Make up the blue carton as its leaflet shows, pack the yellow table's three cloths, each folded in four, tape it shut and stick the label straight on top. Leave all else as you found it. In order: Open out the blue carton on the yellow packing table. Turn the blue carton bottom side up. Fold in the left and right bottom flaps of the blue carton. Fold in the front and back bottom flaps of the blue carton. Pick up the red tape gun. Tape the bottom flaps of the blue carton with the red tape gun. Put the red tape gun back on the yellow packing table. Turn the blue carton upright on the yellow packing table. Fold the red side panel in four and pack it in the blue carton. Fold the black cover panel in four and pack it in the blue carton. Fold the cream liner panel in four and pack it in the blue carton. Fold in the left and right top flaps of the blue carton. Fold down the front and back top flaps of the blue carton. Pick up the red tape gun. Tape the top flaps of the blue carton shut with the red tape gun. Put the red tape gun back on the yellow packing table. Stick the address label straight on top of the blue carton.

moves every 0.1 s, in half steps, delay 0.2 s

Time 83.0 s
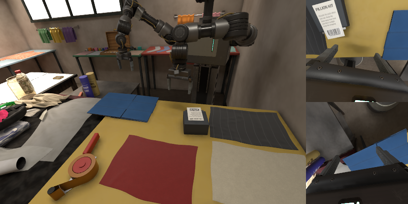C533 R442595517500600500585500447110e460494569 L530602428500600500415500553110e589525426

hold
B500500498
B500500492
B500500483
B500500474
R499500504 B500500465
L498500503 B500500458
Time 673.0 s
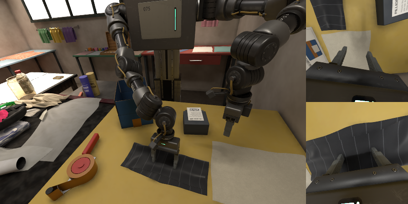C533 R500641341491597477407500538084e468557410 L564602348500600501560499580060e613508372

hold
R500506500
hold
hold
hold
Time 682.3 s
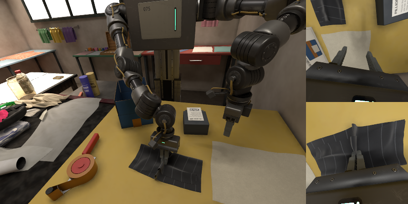C533 R501636341492597478407501537003e465557410 L564602348500600501560499580060e613508372

R500472503
R502474501
R499476502
R500474500
R499476502
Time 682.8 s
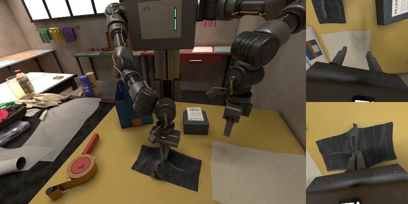C533 R501629342492598480407500537003e464556409 L564602348500600501560499580060e613508372

R500476500
R499476502503500500500
R500474500
R502474501
R502476501
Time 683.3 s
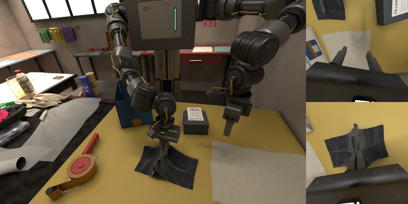C533 R501623342492598481407500537003e464554408 L564602348500600501560499580060e613508372

R500476503
R499478502
R499484502
hold
hold
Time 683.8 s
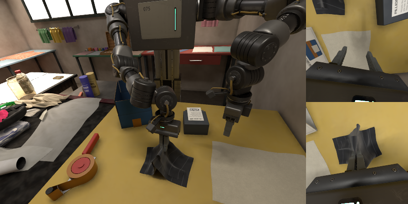C533 R501617342492598481407500537003e464553407 L564602348500600501560499580060e613508372

hold
R500500500
hold
Re500476486
Re499458477
Re500452476
Re505458479
R502500501501500498500e506460482
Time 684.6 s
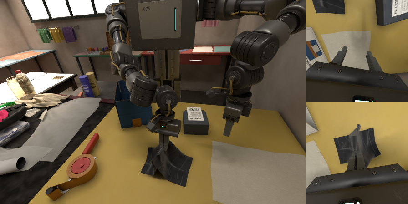C533 R501617342492598481407500537003e464547404 L564602348500600501560499580060e613508372

Re509462484
R500498500e509464487
Re511466488
Re510466490
Re510472493
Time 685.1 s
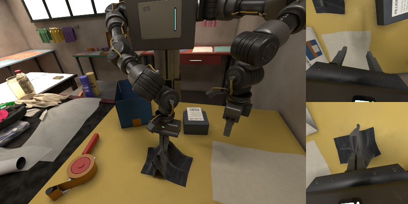C533 R501618342492598481407500537003e466538400 L564602348500600501560499580060e613508372

Re510474493
Re510474493
Re507474493
Re506474495
Re506474495
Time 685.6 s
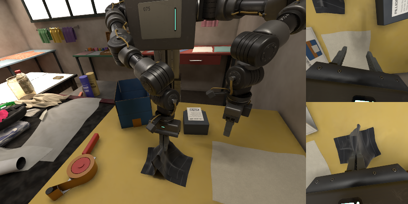C533 R501618342492598481407500537003e468531398 L564602348500600501560499580060e613508372

Re506472495
R499492502
R498478503e493472490
R498468503503500500500
R499464504
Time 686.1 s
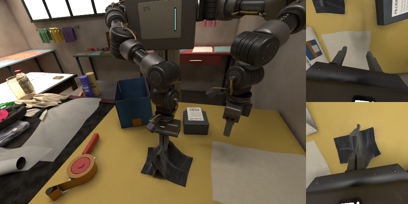C533 R501617342492598481407500537003e468524396 L564602348500600501560499580060e613508372

R499464504
R499462504
R497464505
R497464505503500500500
R494464508503502500500
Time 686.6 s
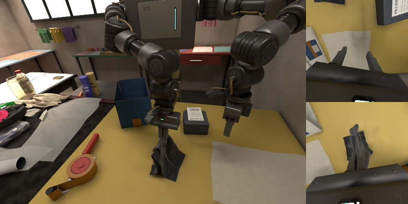C533 R501607343493598482407500537003e464517394 L564602348500600501560499580060e613508372

R491464513e475468494
R487466518500504500500
R485466521501506498500
R484466523503508500500e470468498
R484466523502506501500
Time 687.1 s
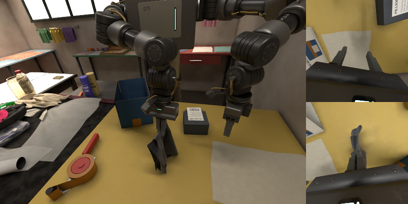C533 R499599346493598483408500539003e458511393 L564602348500600501560499580060e613508372

R485468524502506501500e478456496
R485468524501506498500e476448500
R484468523503506500500e477450501
R484468523503506500500e480452503
R484466523502506501500e482452504
